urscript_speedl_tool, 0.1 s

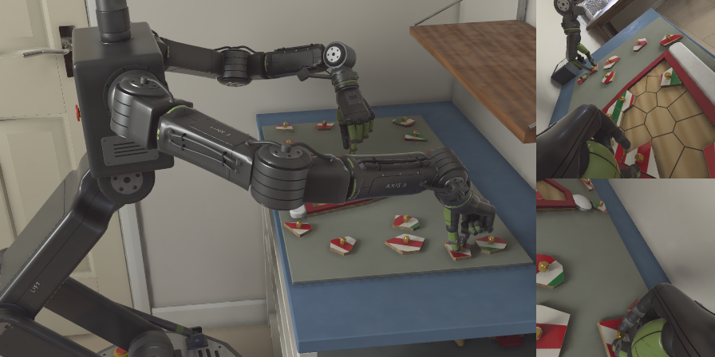R 341 725 1159, 0 100 0, 72 0 70, 2, tips 15 34 125, 16 58 126, 6 44 74, -10 41 66, -21 40 59. L 167 689 1550, 0 100 0, -28 0 96, 12, tips 15 -28 124, 15 -66 126, 7 -44 67, -10 -41 60, -22 -40 54. Base. Camera 757, -2 44 90, 100 4 0

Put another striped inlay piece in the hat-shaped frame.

speedl(in_tool([0.002, 0.004, -0.123, 0.00, 0.00, 0.00]), a=5) # right
rq_move(255) # right
set_thumb([0.005, 0.041, -0.012]) # right
set_index([0.009, -0.035, -0.013]) # right
set_middle([0.000, 0.000, 0.000]) # right
set_ring([0.000, 0.000, -0.010]) # right
set_little([0.000, 0.000, -0.010]) # right
speedl(in_tool([0.029, 0.119, -0.006, -0.02, -0.01, 0.27]), a=5) # left
rq_move(222) # left
set_thumb([0.000, 0.000, 0.000]) # left
set_index([0.000, 0.000, 0.000]) # left
set_middle([0.000, 0.000, 0.000]) # left
set_ring([0.000, 0.002, 0.020]) # left
set_little([0.006, -0.001, 0.022]) # left
set_base([0.000, 0.000, 0.00])
